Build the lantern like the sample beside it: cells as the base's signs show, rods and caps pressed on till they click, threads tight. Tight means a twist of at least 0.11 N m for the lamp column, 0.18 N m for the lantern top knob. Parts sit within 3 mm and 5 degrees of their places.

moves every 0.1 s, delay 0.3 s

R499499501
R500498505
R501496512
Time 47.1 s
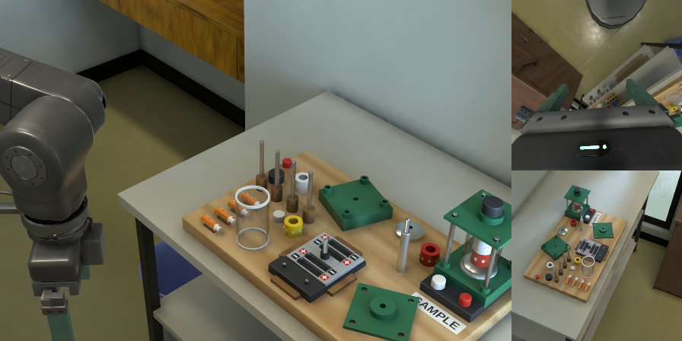C536 R447666412500600500496500600110e371574452

R502494524
R503491537
R502491549
R500493556
R497495556
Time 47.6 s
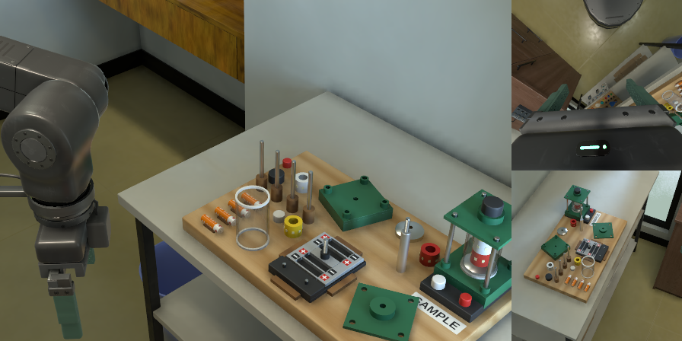C536 R448664419500600500496500600110e369573454

R495497551
R495499539
R496500527
R497500515
hold
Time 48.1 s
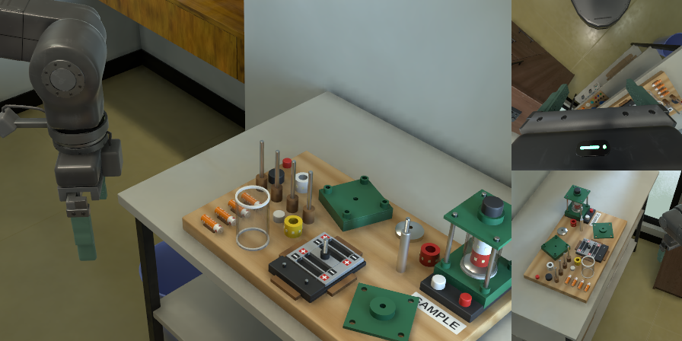C536 R448661447500600499496501600110e362572460

hold
hold
hold
B500499501
B503496505
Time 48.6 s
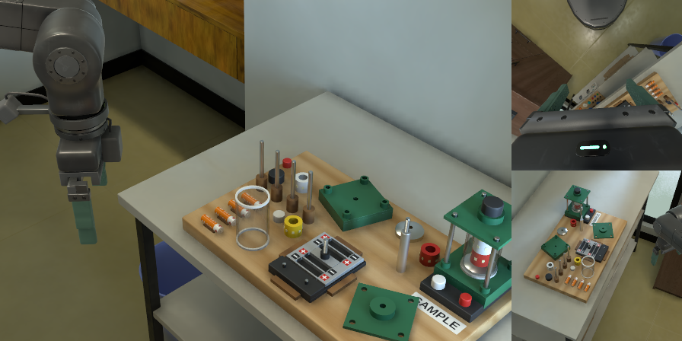C536 R447661453500600500496500600110e360572461

B509490512
B516482520
B522475528
B527469536
B532464542
B536460548
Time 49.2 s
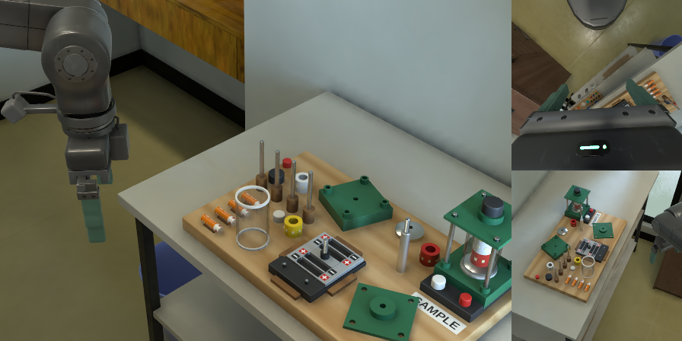C536 R450661453500600500492500600110e364572458

B540457552
B543454556
B545451559
B546450560
B546450560
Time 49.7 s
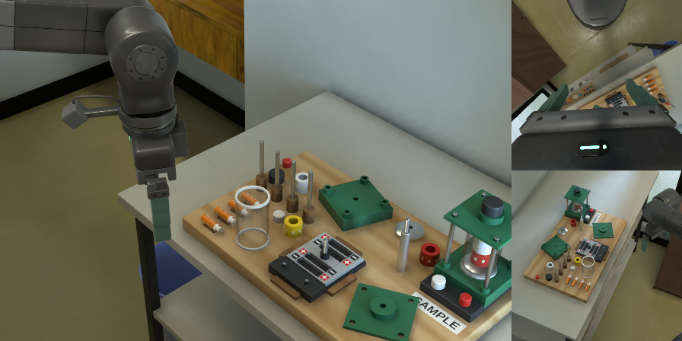C536 R470661454500600500476500597110e383572445

B546451560
B544452558
B542454555
B538458550
B534462545
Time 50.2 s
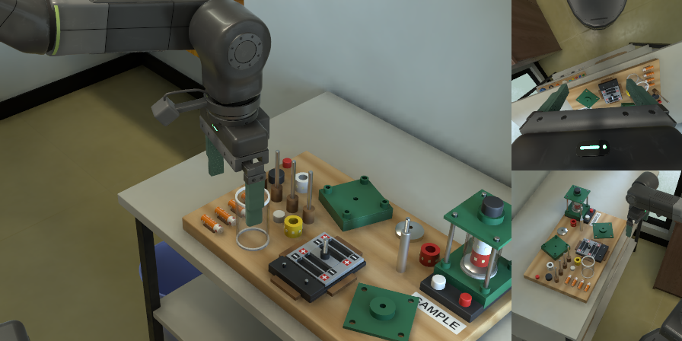C536 R495661461500600500455500589110e413572433

R498499501 B529467539
B524472533
B519479526
B513485518
B507492509
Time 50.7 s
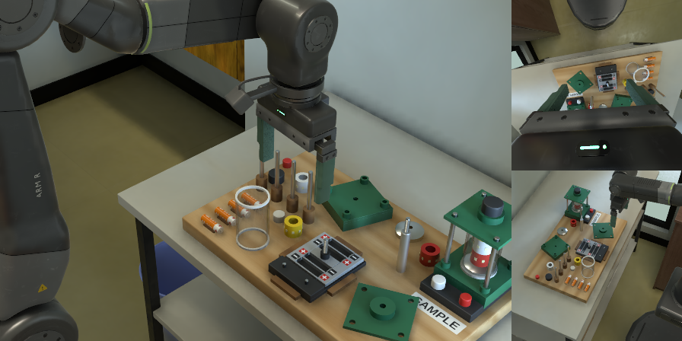C536 R514661471500600500439500579110e438572428

hold
hold
hold
hold
hold
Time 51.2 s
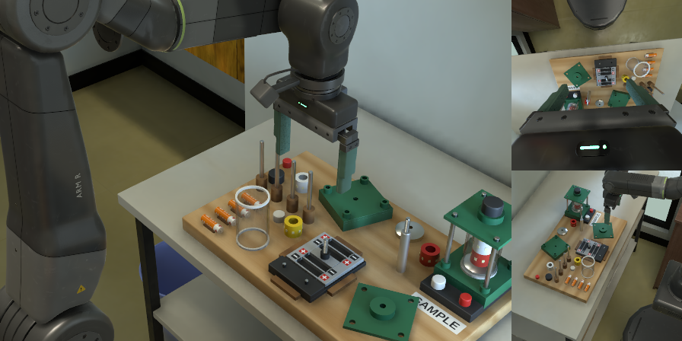C536 R520661475500600500434500576110e446572427

R496505505
R492512512
R488522521
R484530528
R480535534
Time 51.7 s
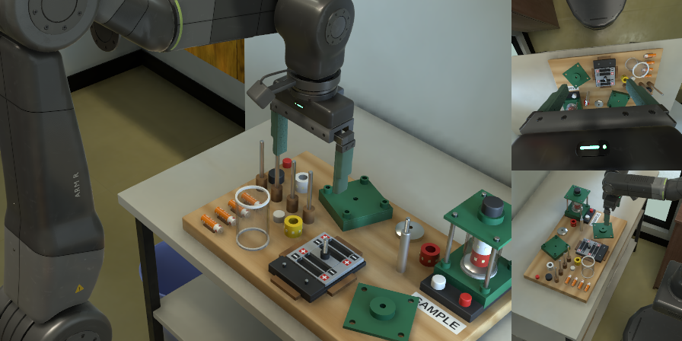C536 R518663477500600500435500576110e446572428

R478538536
R478539538
R478539537
R480536535
R482532531501500500466
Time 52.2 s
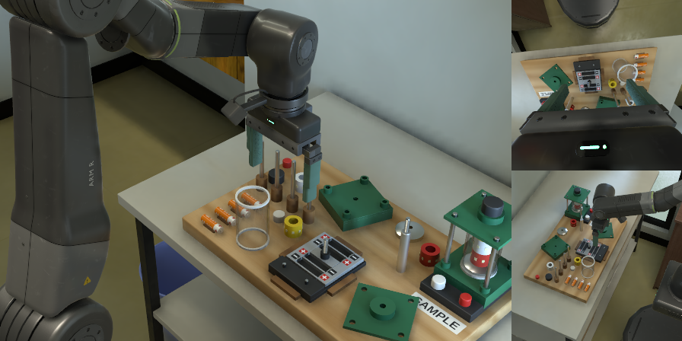C536 R509681494500600499435500576110e451574438

R486524523
R491515514
R496506506
R498501501
hold
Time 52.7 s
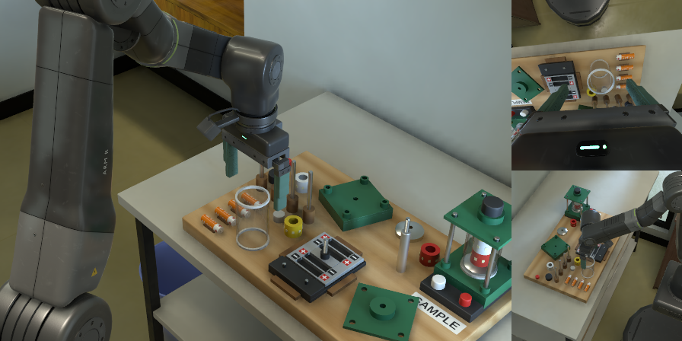C536 R500698511500600500434500576104e454579455

hold
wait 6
R500503499
R500508498
R500513499
R500516499
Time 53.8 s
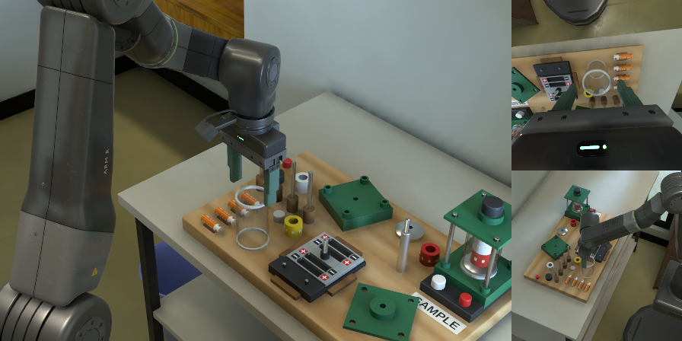C536 R499699512500600500435500576076e455580457

R499514499
R499510499
hold
R500501499
R500499499500500500496
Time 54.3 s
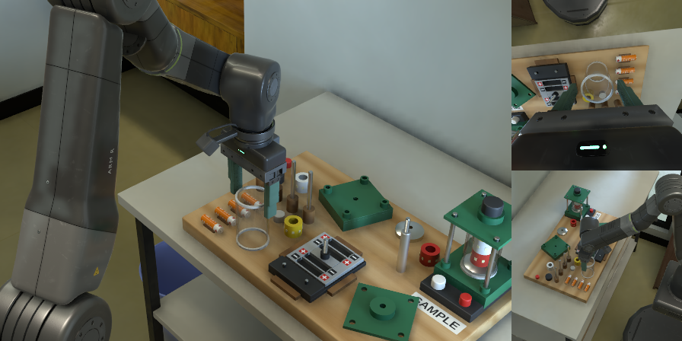C536 R499705511500600500435500576076e457582461

hold
hold
hold
R500499499500500500496
hold
R500500499500500500496
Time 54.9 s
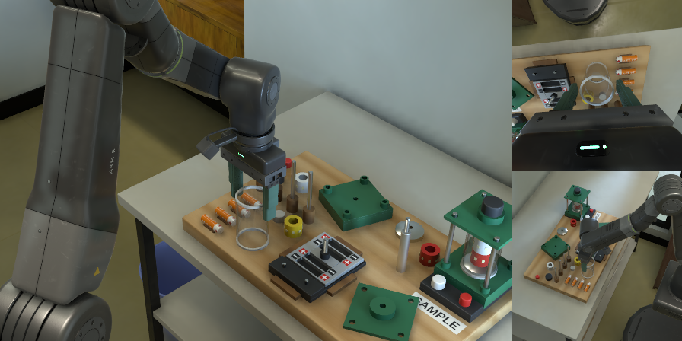C536 R499707512500600500435500576072e457582461

hold
R499499499500500500496
hold
R499499499500500500496
R500500499
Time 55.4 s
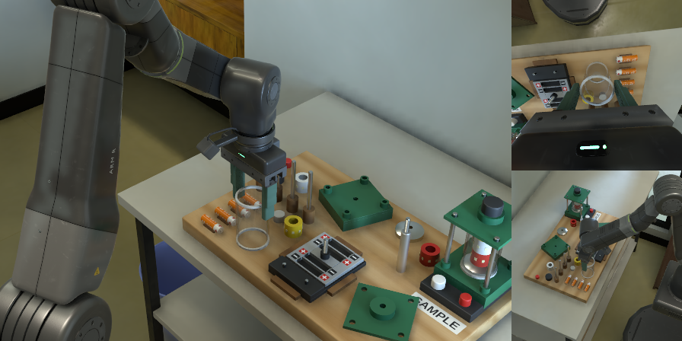C536 R499707512500600500435500576064e457582462

R500500499500500500496
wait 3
R500493498
R500487497
R501485493
R501486487
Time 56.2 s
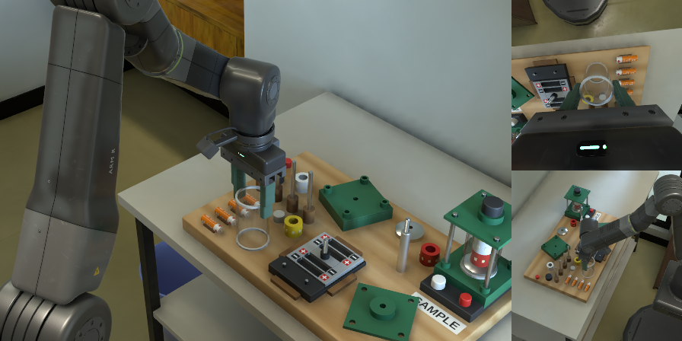C536 R499707511500600499435500576058e457582462

R502491483
R502497483
R501505487
R501509493
R500506496
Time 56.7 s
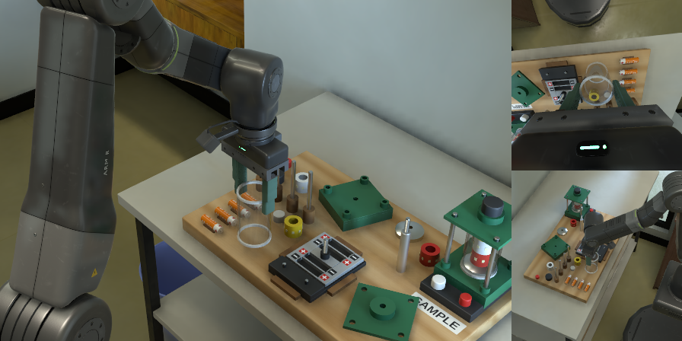C536 R500700506500600500435500576058e455579455

hold
hold
hold
R500503500
R500506500
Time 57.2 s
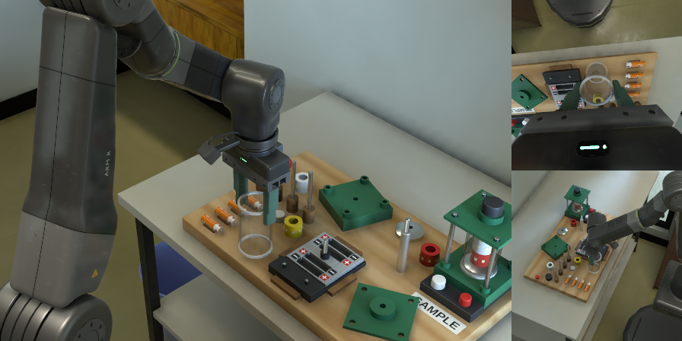C536 R500703503500600500435500576058e456579455

R500507499
R500505499
R500504499
R499502499
R499501499
hold
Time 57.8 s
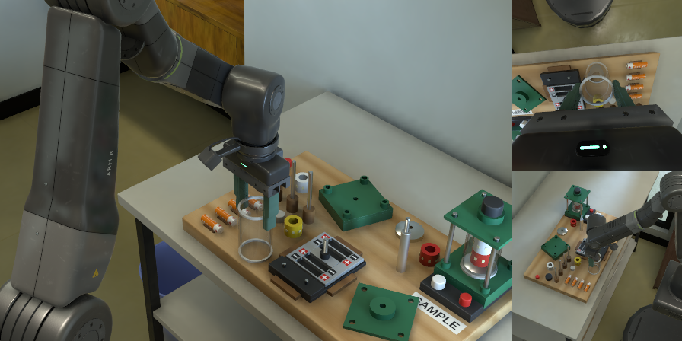C536 R500706503500600499435500576058e457580457

hold
R500500499500500500512
hold
hold
hold
R499495499
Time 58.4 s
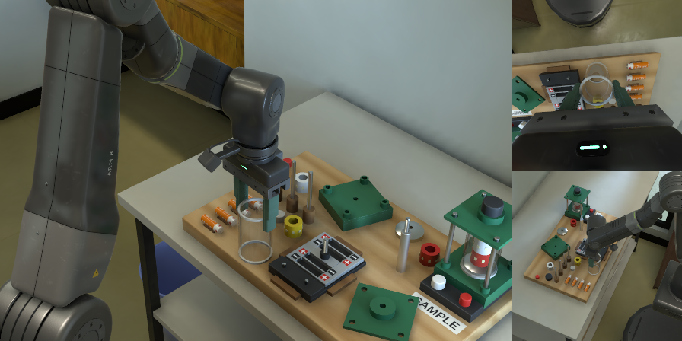C536 R500707503500600500434500576059e457580457

R499488499
R500480500501500500494
R500474500
R495475503500500500500
R487481509
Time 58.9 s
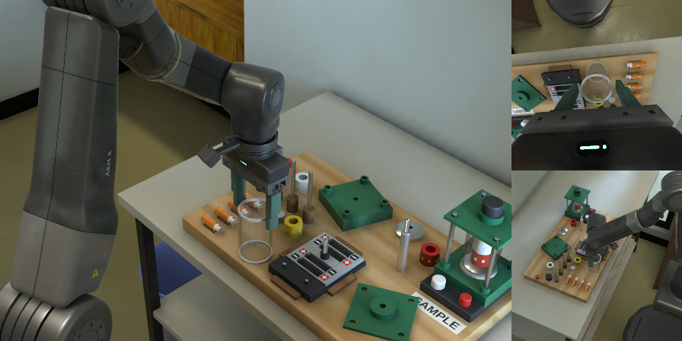C536 R500704503500600500435500576070e456580456

R479489517
R473495523500499500500
R472502524
R475509520
R481516516
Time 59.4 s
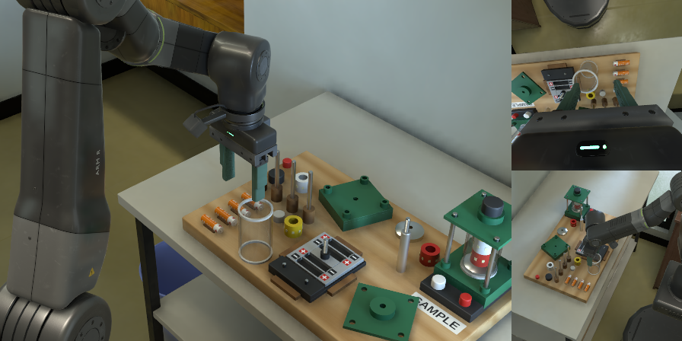C536 R493694509500600500434500575064e451577451

R485524512500499500500
R489531509
R492536505
R496534502
R498525500
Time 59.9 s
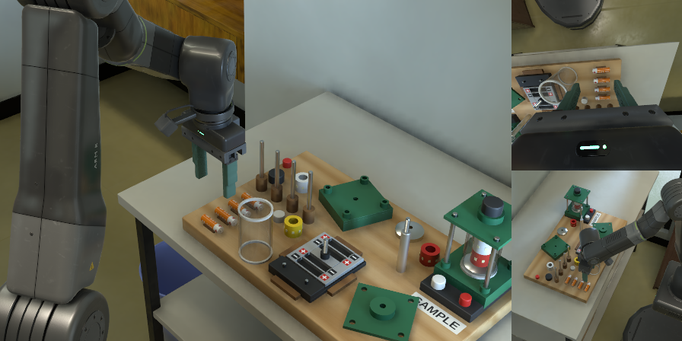C536 R482702519500600499433501574064e448580459

R499514500501499500500
R500505499
hold
hold
hold
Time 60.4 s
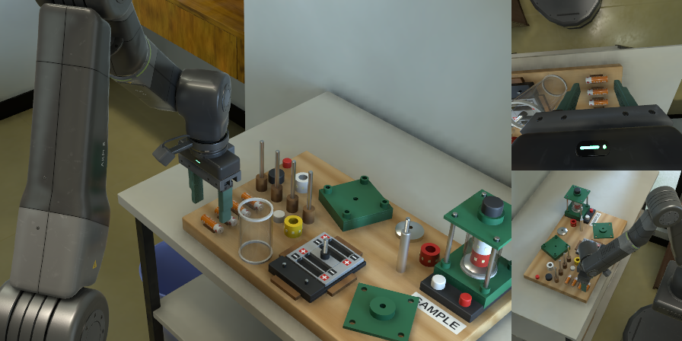C536 R481716520500600500433500574064e450585470

R500507499
R501515499500501500500
R501518499
R501515499
R500508499
hold
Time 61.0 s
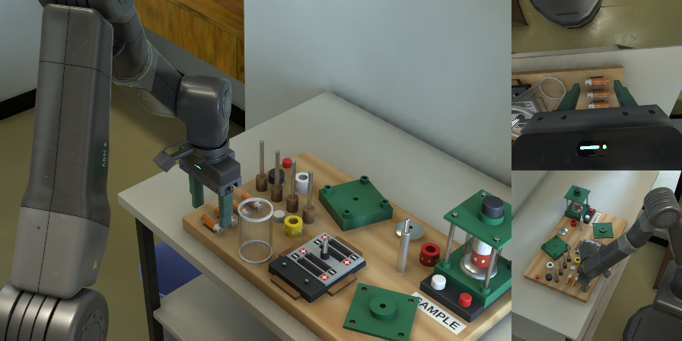C536 R481720520500600500433500574064e451587473

hold
R500499499500500500482
hold
hold
hold
hold
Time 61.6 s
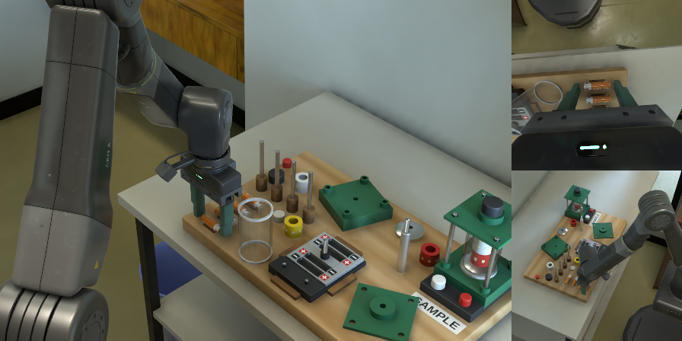C536 R481724520500600500433500574064e452589476

R500500499500500500493
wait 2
R500491499
R500481498
R501469497
R504460496
R508457493
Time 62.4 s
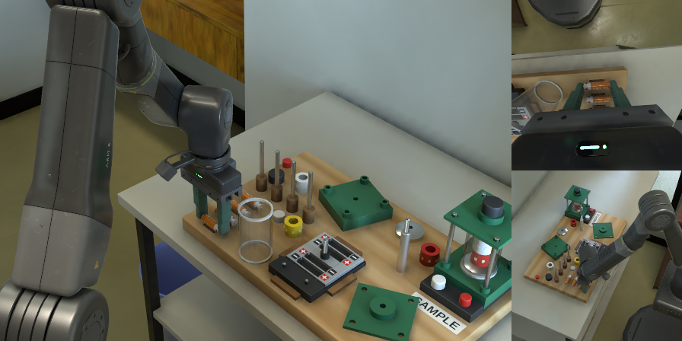C536 R481723520500600500433500574050e452589475

R512458490
R518463486
R524469483500499500500
R528478479
R531487476
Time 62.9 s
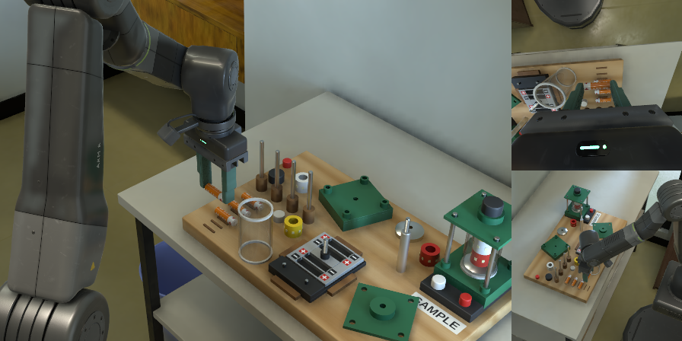C536 R484702518500600500433500574050e449580460

R536496473
R541502471
R541510471
R538517472
R531523476
